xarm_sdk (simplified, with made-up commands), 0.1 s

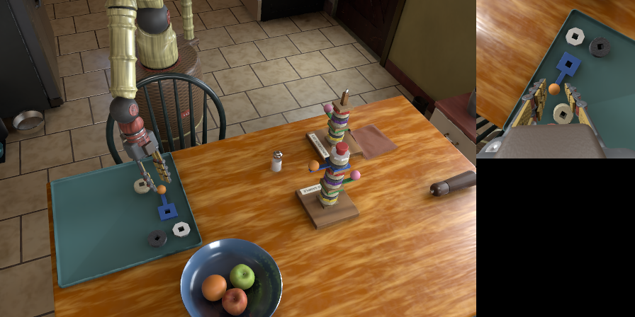R 541 -327 79, 32 8 -94, 24 -97 -1, 42. Base. Camera 1381 -679 1130, -53 43 -73, 63 78 1
arm.set_servo_cartesian([541.2, -326.6, 79.4, -179.6, -19.2, 13.6])
arm.set_gripper_position(274)
base.move(0.0, 0.0, 0.0)

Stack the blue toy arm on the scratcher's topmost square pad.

arm.set_servo_cartesian([558.9, -331.3, 78.1, -179.6, -15.2, 6.9])
arm.set_gripper_position(420)
